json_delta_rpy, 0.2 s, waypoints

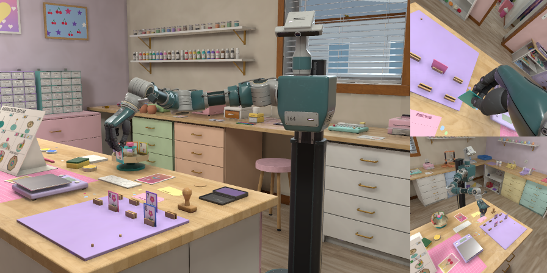R 625 -471 183, 0 -1 -100, 94 -35 0, 0, tips 15 40 124, 24 53 125, 6 51 125, -10 40 59, -21 40 54. Base. Camera 1744 473 459, -87 -47 -16, -48 88 0

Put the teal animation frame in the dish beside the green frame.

{"arm": {"position": {"x": -57.9, "y": -29.1, "z": 5.7}, "rotation": {"roll": -1.4, "pitch": 0.9, "yaw": -13.7}, "thumb": {"thumb_x": 1.7, "thumb_y": 13.8, "thumb_z": -5.1}, "index": {"index_x": -1.7, "index_y": -6.7, "index_z": -2.8}, "middle": {"middle_x": -0.4, "middle_y": -7.3, "middle_z": -3.9}, "ring": {"ring_x": 0.0, "ring_y": 1.1, "ring_z": -1.6}, "little": {"little_x": 0.0, "little_y": 1.1, "little_z": -1.6}}, "base": {"forward": -0.1, "left": 0.0, "turn_left": 0.0}}
